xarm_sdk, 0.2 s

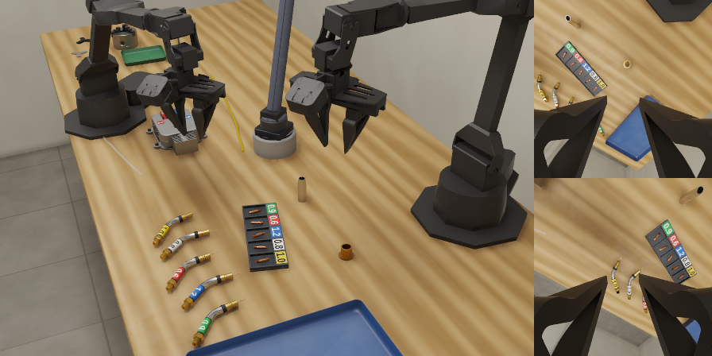R 293 -4 188, 2 2 -100, -4 100 2, 36. L 318 305 251, 0 -3 -100, 9 100 -3, 37. Camera 1176 711 789, -72 -45 -53, -51 86 -5
right.set_servo_cartesian([293.1, -4.1, 187.7, 178.7, 1.2, -177.8])
right.set_gripper_position(459)
left.set_servo_cartesian([317.9, 305.0, 250.7, -178.1, 0.2, 175.0])
left.set_gripper_position(471)

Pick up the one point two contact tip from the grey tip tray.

right.set_servo_cartesian([299.3, -5.7, 188.0, 171.7, 4.7, -181.3])
right.set_gripper_position(218)
left.set_servo_cartesian([317.3, 296.4, 241.8, -178.2, 0.4, 162.9])
left.set_gripper_position(224)
